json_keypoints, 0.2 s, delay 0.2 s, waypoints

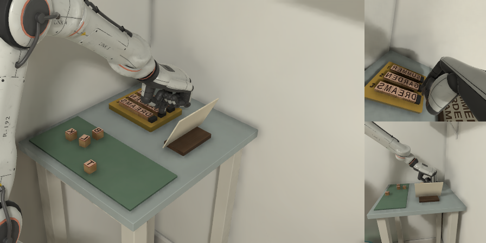R 721 38 43, 14 9 -99, 94 -34 10, 0, tips 30 62 114, 25 64 176, 9 62 106, -14 57 94, -32 55 85. Camera -270 -539 769, 74 38 -55, 49 -87 6
{"arm": {"points": [704.3, 26.9, 161.0, 711.5, 41.4, 41.7, 730.2, 34.6, 43.7], "thumb": [30.0, 62.1, 114.1], "index": [25.1, 64.4, 175.6], "middle": [8.6, 61.8, 105.8], "ring": [-14.4, 56.6, 94.0], "little": [-31.8, 54.9, 84.8]}}

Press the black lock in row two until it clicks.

{"arm": {"points": [701.4, 29.0, 134.0, 704.8, 43.1, 14.4, 723.6, 36.4, 15.8], "thumb": [29.7, 62.9, 114.4], "index": [24.2, 69.1, 177.5], "middle": [8.4, 61.8, 105.7], "ring": [-14.4, 56.6, 93.9], "little": [-31.7, 54.9, 84.7]}}
